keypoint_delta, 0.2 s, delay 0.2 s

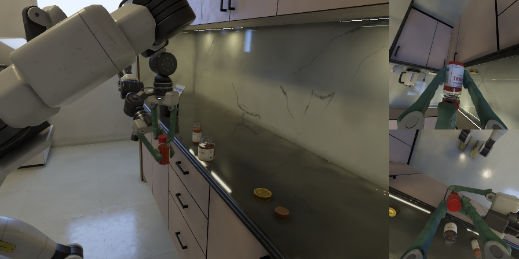R -100 321 895, 0 100 0, -87 0 50, 37. L -97 390 892, 55 57 -61, 75 0 67, 39. Camera 477, 1 31 95, 100 -3 0

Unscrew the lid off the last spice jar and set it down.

R499500499497500542504500461 L500499501470500472527500523
